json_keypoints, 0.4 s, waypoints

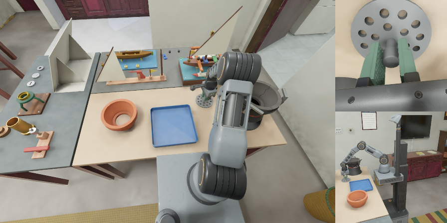R 550 -131 42, 0 0 -100, 98 17 0, 21. Base. Head -5 57. Camera 16 160 738, 54 -5 -84, -8 -100 0
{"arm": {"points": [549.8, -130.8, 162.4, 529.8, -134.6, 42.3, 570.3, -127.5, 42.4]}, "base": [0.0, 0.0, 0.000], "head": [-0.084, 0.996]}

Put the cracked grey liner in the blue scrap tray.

{"arm": {"points": [549.0, -130.7, 160.5, 516.6, -137.1, 40.5, 581.6, -125.4, 40.5]}, "base": [0.2, 0.0, 0.001], "head": [-0.098, 0.987]}
